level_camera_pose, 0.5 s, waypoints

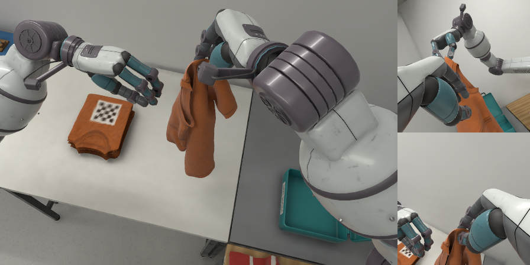R 42 416 365, -34 91 24, 5 -24 97, 0, tips 22 52 151, 31 68 154, 6 66 153. L -77 550 380, 70 66 -26, -64 75 17, 17, tips 21 -39 153, 30 -76 155, 6 -77 154. Base. Camera 986, 6 88 47, 100 -7 0
R510604341466591524505476597000t500500500i500500500m500500500 L481637345570566474436575517017t500500500i500500500m500500500 B500500500

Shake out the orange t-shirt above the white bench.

R510604342467591524505476597000t503518493i498483493m500495498 L478639346571564472434575503028t500507500i500493500m500494500
